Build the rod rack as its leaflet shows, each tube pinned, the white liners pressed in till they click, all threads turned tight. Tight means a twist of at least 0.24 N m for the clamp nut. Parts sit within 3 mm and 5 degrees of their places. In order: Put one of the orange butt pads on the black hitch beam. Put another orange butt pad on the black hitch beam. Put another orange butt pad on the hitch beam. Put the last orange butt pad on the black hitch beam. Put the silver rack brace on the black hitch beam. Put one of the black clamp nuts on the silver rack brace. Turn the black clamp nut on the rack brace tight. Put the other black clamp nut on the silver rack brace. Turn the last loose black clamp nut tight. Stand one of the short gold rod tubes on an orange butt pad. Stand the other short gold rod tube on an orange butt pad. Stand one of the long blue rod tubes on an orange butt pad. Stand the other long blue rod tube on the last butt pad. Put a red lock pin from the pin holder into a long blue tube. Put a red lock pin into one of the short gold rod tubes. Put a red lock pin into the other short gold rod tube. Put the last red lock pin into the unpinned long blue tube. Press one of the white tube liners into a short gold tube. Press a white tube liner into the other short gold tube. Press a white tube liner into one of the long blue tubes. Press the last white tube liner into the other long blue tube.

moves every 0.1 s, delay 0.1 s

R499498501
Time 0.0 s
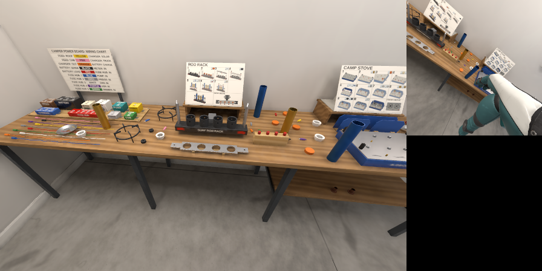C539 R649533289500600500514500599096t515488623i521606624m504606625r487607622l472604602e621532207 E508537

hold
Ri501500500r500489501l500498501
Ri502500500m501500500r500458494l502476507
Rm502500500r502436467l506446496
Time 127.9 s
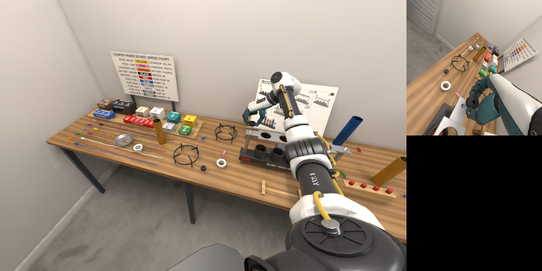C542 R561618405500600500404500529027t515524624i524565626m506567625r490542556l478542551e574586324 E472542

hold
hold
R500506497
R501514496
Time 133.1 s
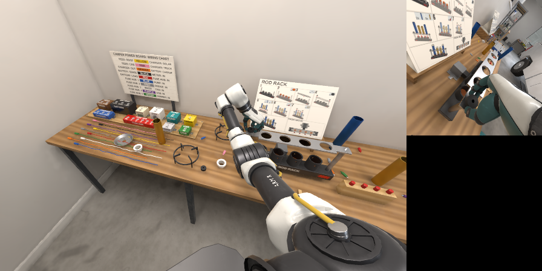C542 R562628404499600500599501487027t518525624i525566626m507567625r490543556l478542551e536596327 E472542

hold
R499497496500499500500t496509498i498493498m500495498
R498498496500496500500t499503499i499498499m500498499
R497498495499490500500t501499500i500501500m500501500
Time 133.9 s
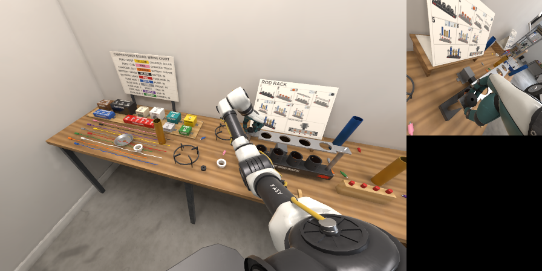C542 R561628404500600500597501526034t518522624i525571626m507570625r490543556l478542551e542604322 E472542

R500498500500443500500i500498500
R500498499500443500500t500502500
R499498499500443501500i500497499
R499498498500444501500
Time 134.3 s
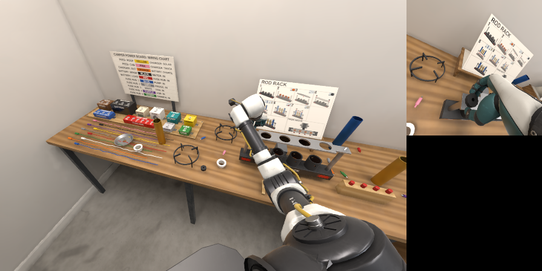C542 R562628404501600499553500585033t518523624i525571626m507571625r490543556l478542551e562611312 E472542

R499497498500443501500
R499497498501444501500
R499497499501447502500
R500497499500452502500i499497500
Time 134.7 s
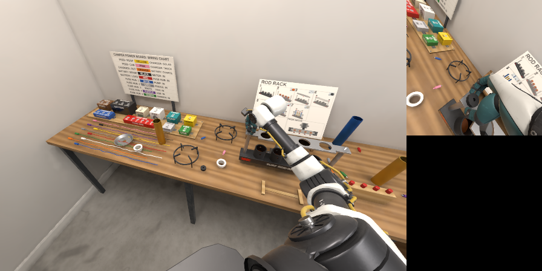C542 R561628404501600500480501598034t518523624i525570625m507572626r490543556l478542551e584601305 E472542

R500497499500454501500
R500497499500455501500m500498499
R500498500500457501500
R499498499500470501500
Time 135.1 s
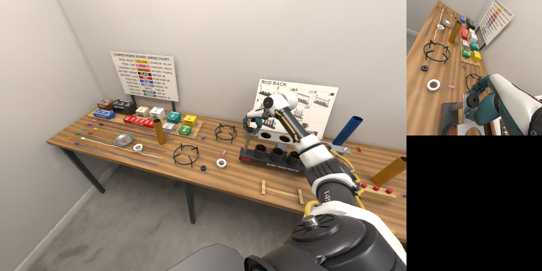C542 R561628404501600500427501569033t518523624i524569626m507572625r490543556l478542551e587594310 E472542

Rm500498500
R500498497500497500500i501500500m500500501
Ri500501500
Ri500501500
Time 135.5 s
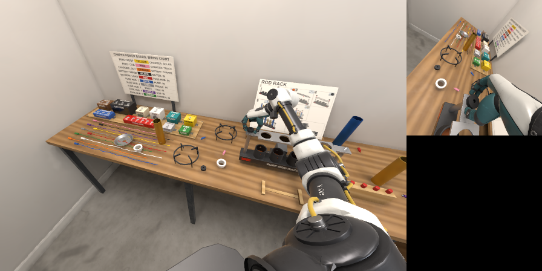C542 R561628404500600500415500553032t518523624i525569626m507571625r490543556l478542551e582592315 E472542

R500498499t497504501i499493500r500497510l501497509
R500498499500501500500t497504500i499493499
R499498499500503500500t497504500i499498499
R500498498501505500500t499502499i499496499m499498499
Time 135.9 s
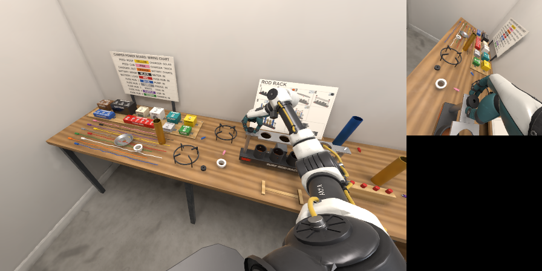C542 R561628404500600500416500554029t516525625i524567626m507571626r490540565l479538559e582592315 E472542

R501498498501514499500t500507499i499494499m499496499r500501500l500501500
R501498499500528499500t501511497i499491498m499494498r500500497l501500497
R500498499500539500500t501513497i499490498m500493498
R500498499500545500500r500500497l501501497
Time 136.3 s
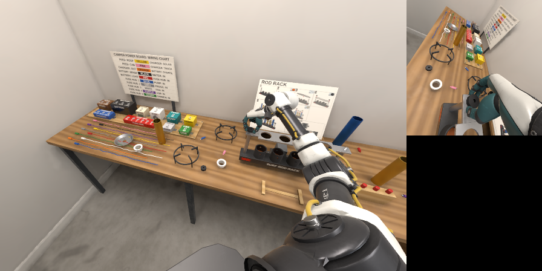C542 R561628404500600499431501573027t515527624i525567626m506570625r490540564l479539558e586593311 E472542

R501498499500545500500r500500497l501501497
R501498499500548500500t501511497i497490497m500493498
R501498498500552499500r500500497l500500498
R501498498500556499500t501511497r500501497l500500498
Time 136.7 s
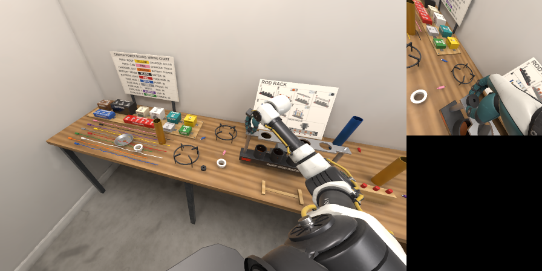C542 R561628404499600499477501597026t516527624i525567626m506570625r490540561l479540555e588598305 E472542

R501498498500557499500
R502498498500558499500r500501497l500501498
R502498497499558499500
R501498496499558499500
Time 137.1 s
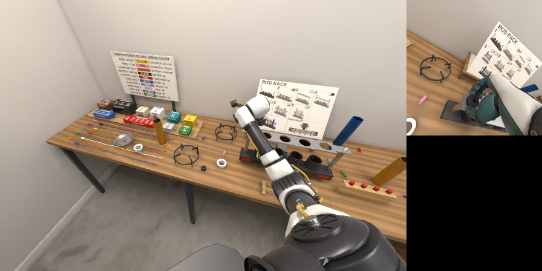C542 R562628405499600500557500582026t518526624i524567626m506568625r490541558l479540552e568610309 E472542

R501498496499557499500
R501498496499556499500t498513497m500496499r500501499l500501499
R501498495498552499500
R500497495498547499500
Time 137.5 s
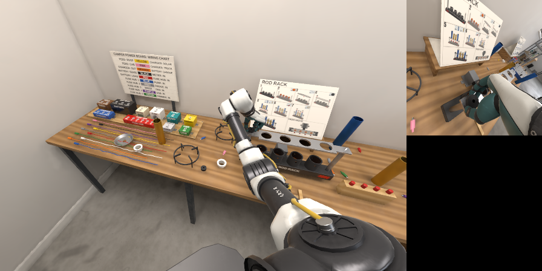C542 R562628404499600501598501522026t518526624i524566626m506568625r490541556l478541551e546606320 E472542

R500497495499531499500t497513497r499502499
hold
hold
hold
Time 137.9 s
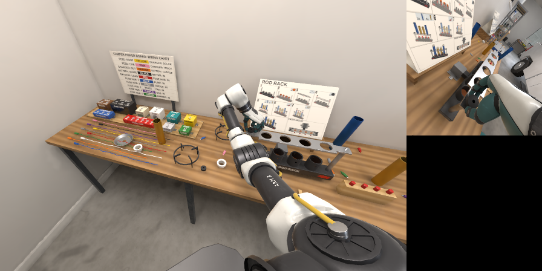C542 R562628404500600501599501487027t517525624i524566626m507568625r490543556l478542551e537596327 E472542

R499497497500500500500
hold
hold
hold
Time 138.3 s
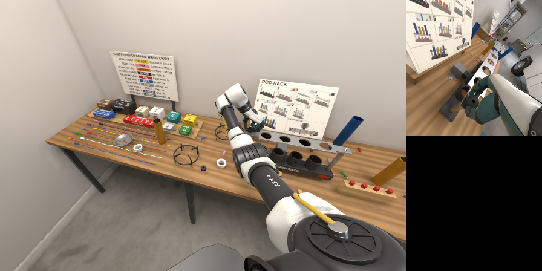C542 R562628405500600501599500486027t517525625i524566626m507568625r489543556l478542551e536596327 E472542

R499498498500500500500
hold
hold
hold
R500498498500500500500
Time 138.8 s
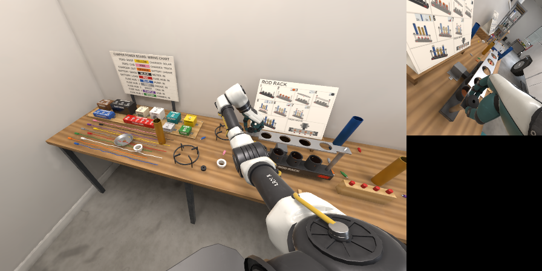C542 R562628405500600501599500486027t516525624i524566626m506568625r489543556l478542551e536595328 E472542

hold
Ri499492498
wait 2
R499498496499495500500t499508498i499496499m500498499
R499498494499489501500t500501500i499500500m500499500
R499498494499475501500t500498500i500502500m500502500
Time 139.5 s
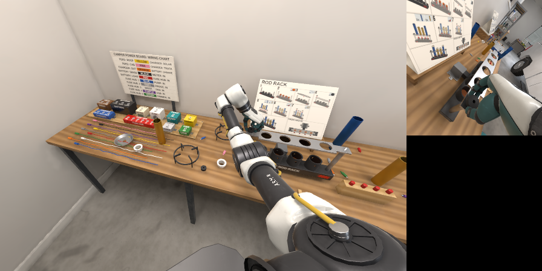C542 R562628405500600501599500487027t516525624i524566626m506568625r489543556l478542551e536595328 E472542

R500498495499461500500t499496500i500503500m500504500
R500498497499450500500t498495500i500506500m500506500r500499502l500499501
R499498498500445500500t498496500i499506499m500504500r500498504l500499504
R499498499500443500500t499499500i500504499r501496505l500499503
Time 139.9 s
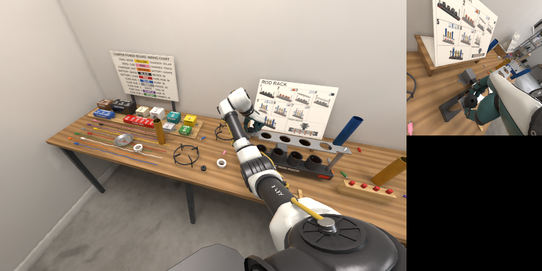C542 R562628404500600499595500531034t516521625i524570626m506571625r490543556l478542551e545607320 E472542

R499499499501443500500i500501500r500498506l501499505
R499498500500443501500i500499500r500500504
R499498499500443501500r500501503l500500503
R499497499500443501500r500500502l500500502
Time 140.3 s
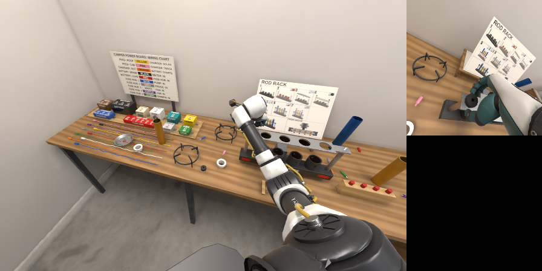C542 R562628405501600499548500588039t515520625i524574626m506573625r490540563l478540556e567611310 E472542

R498498499501444501500r500500502
R498497499501447502500r500500502
R499498499500450502500l501500501
R500497500500454502500r500500501
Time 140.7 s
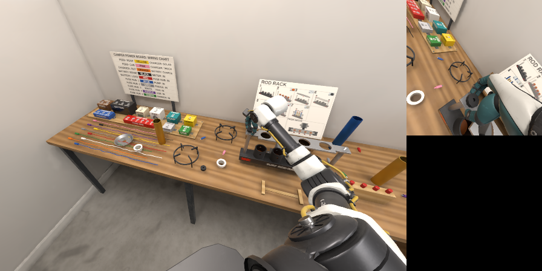C542 R561628404501600500476501597038t515520625i524573625m506573625r490540565l478540558e587599306 E472542

R500497501500455501500
R499497501500456501500l500499501
R498498500501466501500
R497498499501482501500
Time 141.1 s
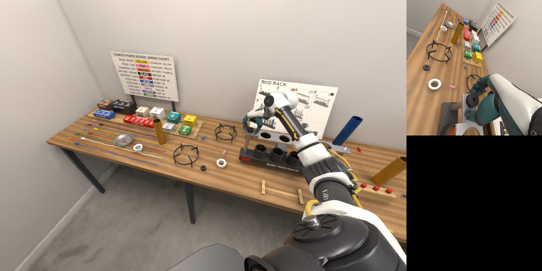C542 R562628405501600499425501566038t515520625i524573625m506573625r490540566l479540559e584593312 E472542

hold
hold
hold
R500498498
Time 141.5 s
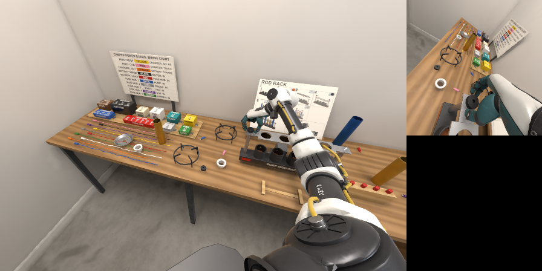C542 R561628405500600500415500553038t515520625i524573625m506573625r490540566l478539560e581592315 E472542

Rt500503500i500498500m500498500
R500498498500501500500t500506500i500495500m500495500
R499498498500502500500m500495500
R499498498500504500500t499505500i500495500m500495500
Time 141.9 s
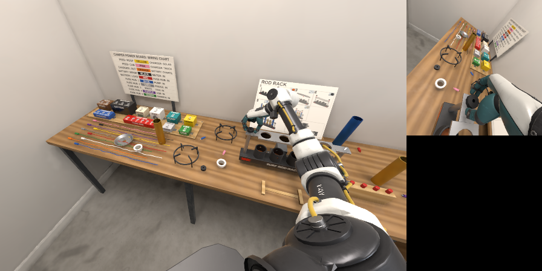C542 R561628405500600500416500554032t516524625i524570625m506570625r490540566l478539560e581592315 E472542

R499498498500506500500t499500500i500501500m500495500
R500498499500518499500t500505499i500499500m500498500
R500498499500532499500t502510497i499496499m500497498r500500498l501501498
R500499498500542500500t502515496i499493498m500495497r500500497
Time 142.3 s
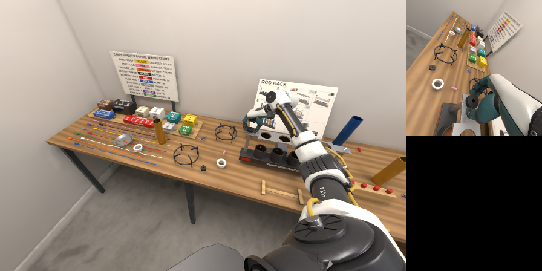C542 R561628405501600500425501566030t514524625i524569625m507569626r490540566l478539560e584593313 E472542

R499498498500545501500m499493497l501500497
R499498498500545501500r500500497l501500497
R498498499500548500500i499493499m499492498r500500497
R499498499500552499500l500500498
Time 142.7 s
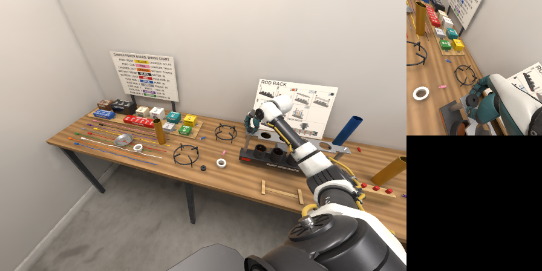C542 R561628405500600499474500597027t514527624i524569625m506569625r490540562l479539556e588597306 E472542

R499497499500556500500r500500497l500500498
R499498499500557500500
R499498499500558499500t502512497i499493498r500501497l500501498
R499498499499558499500
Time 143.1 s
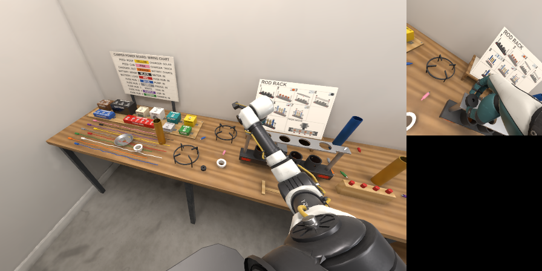C542 R562628405499600500546500589027t515526624i524568626m506567625r490540559l479540554e572609308 E472542

R499498499499557499500
R500498499499556500500t502513497m501495498r500501498l500501498
R500497498499554500500
R500497498499551500500
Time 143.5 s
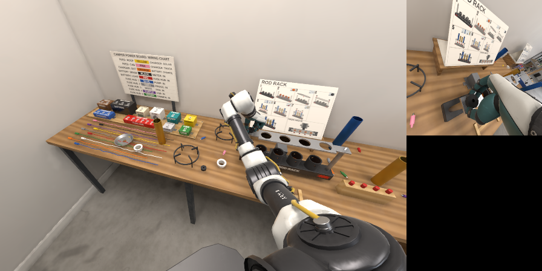C542 R562628405499600501594501533027t515525624i524567625m506567625r490541557l478541552e548608319 E472542

R499497498499542499500t503514497i499495499r499501499
R499497498499525499500
hold
hold
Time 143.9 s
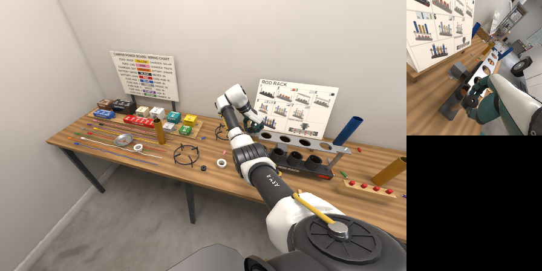C542 R562628404500600500599500486027t514526624i524567625m506567625r490542556l478541551e537596328 E472542

hold
R500497498500496500500t502508498i499496499m500497499
R500497498500490500500t500501500i500499500m500499500
R500498499500475500500t500498500i500502500m500502500
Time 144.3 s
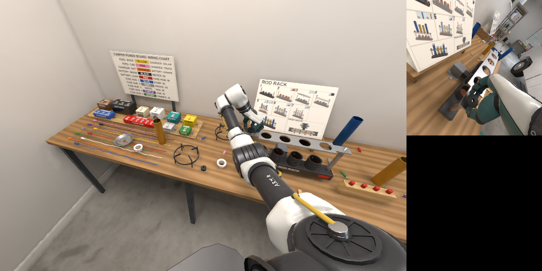C542 R562628404500600500599500489028t515525624i524568625m506567625r490542556l478541551e536596328 E472542

R500498499501460500500t499497500i500504500m500504500
R500498498501449500500t499497500i500504500m500504500
R500498497500445500500
R500498498500443500500r500499502l500499501
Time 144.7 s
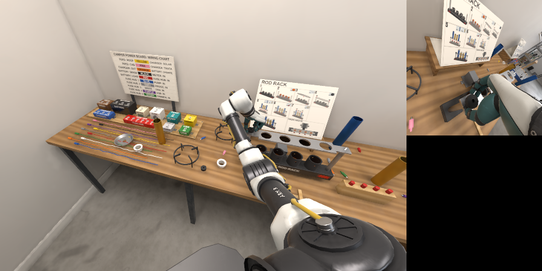C542 R562628405500600500591500541035t515522624i524572625m506571625r490542556l478541551e545607320 E472542

R499498499500443500500m500501500r500499504l500499503
R499498499500443501500l501497504
R498498499500443501500r500499506l501499505
R499498499500443501500
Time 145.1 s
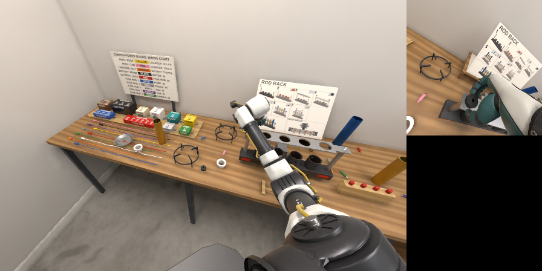C542 R562628405501600499546500589037t515521625i524572625m506572625r490541559l478540554e567610310 E472542

R498498499500444502500r500499504l500500503
R499498499500447502500r500500502
R499498499500451502500r500500502l500500502
R500498500501455502500r500500502
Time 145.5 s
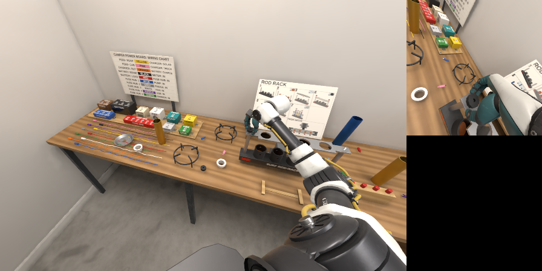C542 R561628405501600499473501596037t515521625i524572625m506573625r490540564l478539558e586599306 E472542

R500498500500456501500
R500498500500456501500
R498498499500468501500
R498498499501484501500
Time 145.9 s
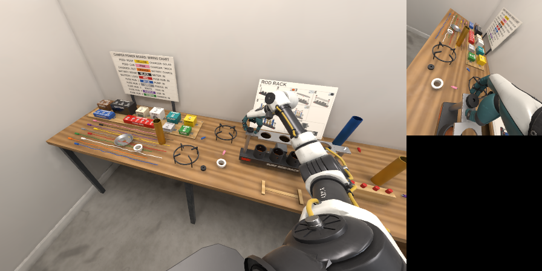C542 R561628405500600499419501559037t515521625i524572625m506573625r490540566l478539559e584593313 E472542

R499498498
hold
hold
hold
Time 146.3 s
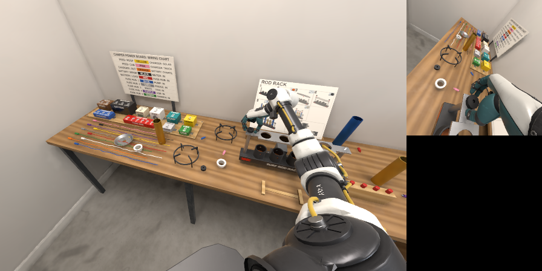C542 R561628405500600500415500553037t515521625i524572625m506573625r490540566l478539559e581593315 E472542

R499498499500501500500t500504500i500496500m500496500
R499498499500502500500t500506500i500495500m500495500
R499498498500504500500i500495500m500495500
R500498498500509500500t501500500i500495500m500495500
R500498498500522500500i500495500m500499500
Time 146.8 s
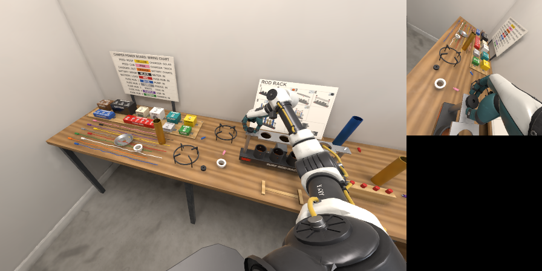C542 R561628405500600500416500554030t515524625i524568625m506569625r490540566l478539559e582593315 E472542

R500498498500535500500t501505499i499499499m500498499
R500498498500543500500t501510498i499497499m500496498r500500498l501500499
R500498498500545500500t501515497i498495498m499493498r500500497l501500497
R499498499500546500500i499492498m499492497
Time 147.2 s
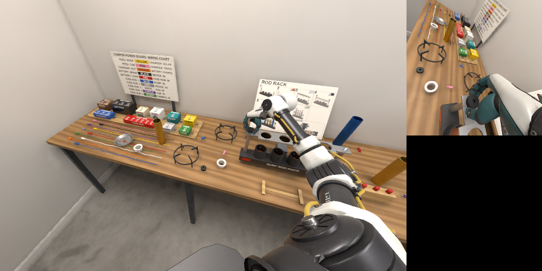C542 R561628405500600500444500583028t515525624i524567625m507569626r490540566l478539559e588595308 E472542

R499498499500549500500r500500497
R499498499500554500500r500500497l501501498
R500498499500557499500l501501498
R500498499500557499500r500500497l500501498
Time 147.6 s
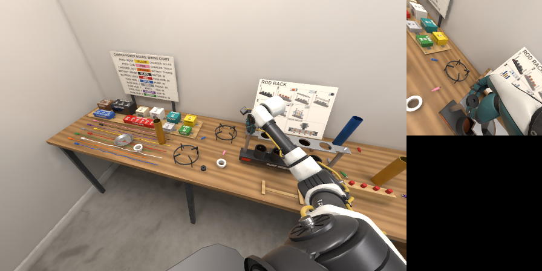C542 R561628405499600500506500600026t515526624i525567625m506568625r490540562l479540556e581604306 E472542

R500498499499557499500
R500498498499557499500t500512497r500501497l500500498
R500498498499557499500
R500498498500557499500m500494498r500501498l500501498
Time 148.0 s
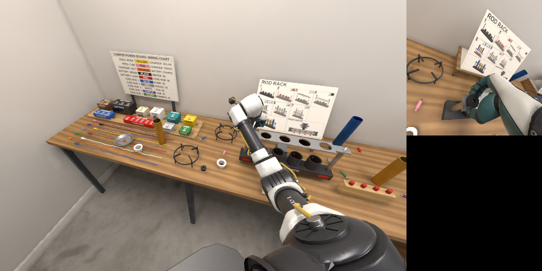C542 R561628405498600500566501575026t516526625i525567625m506568625r490540560l479540554e557611314 E472542

R500498497500553499500
R500497497499550499500
R500497497499536499500r500501499l500501499
R500497497500520500500
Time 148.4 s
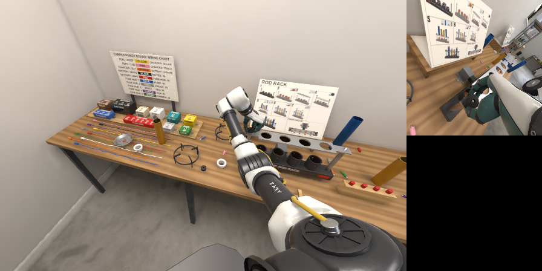C542 R562628405499600500600501504026t515526624i525566625m506568625r490541557l478541552e539601325 E472542

hold
R500497497500500500500i498493498r499501499
hold
hold
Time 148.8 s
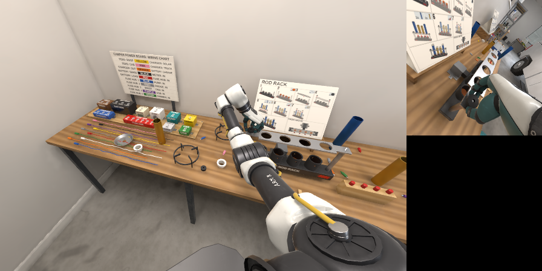C542 R561628404499600500599501486026t516526624i525567625m506568625r490542556l478542551e536595328 E472542

R499498498500500500500
hold
hold
hold
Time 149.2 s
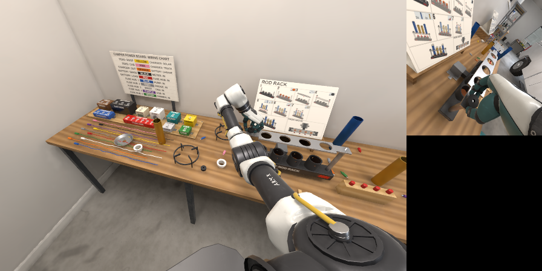C542 R561628405500600500599500486026t515526624i524567625m506568625r489542556l478542551e536595328 E472542

R500498497500495501500t499510498i499494499m500495499r500501500
R500498497500489501500t500504499i500498499m500498499
R500498497500474501500t500499500i500501500m500501500r500499500
R500498498501460500500t499497500i500503500m500503500r500499500
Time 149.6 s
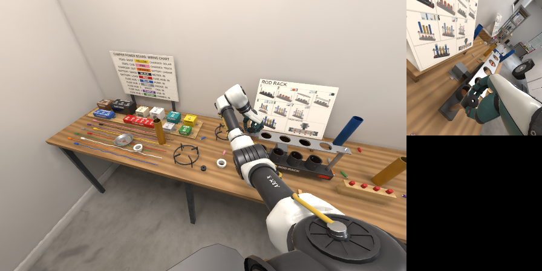C542 R561628404500600500600500494027t516526625i525568625m506568625r490543556l478542551e537597327 E472542

R500498498501450500500t499495500i500504500m500505500
R500498499501446500500i500503500
R500498499500444500500m500502500
R500498499500443500500r500500503l501498502
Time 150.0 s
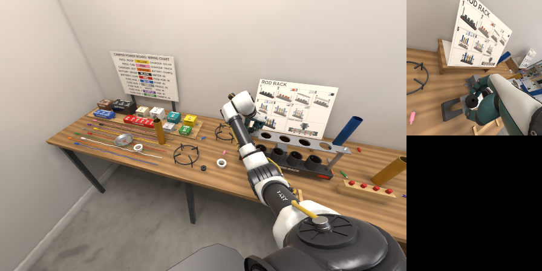C542 R562628405500600500583500556036t515521625i525572625m506573625r490542556l478542551e549609318 E472542

R500498499500443501500i499501500r500499504l500499503
R499498499500443501500r500499508l501498505
R499498499501442501500r500499506l500499503
R498497499501442501500l501498504
